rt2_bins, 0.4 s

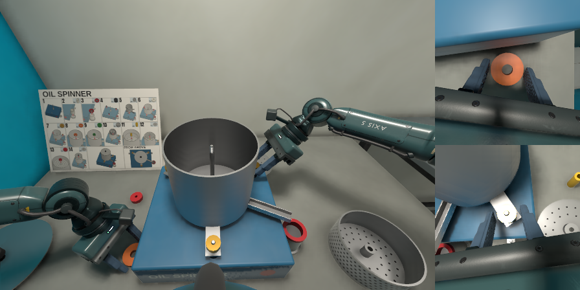R 482 -130 131, -7 64 -77, 99 11 0, 41. L 302 203 15, -12 -34 -93, -94 35 0, 57. Base. Head -2 38. Camera 116 -3 495, 79 -3 -62, -3 -100 0

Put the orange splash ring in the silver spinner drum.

0 128 128 133 128 128 128 160 128 128 133 128 128 128 155 128 128 128 128 128
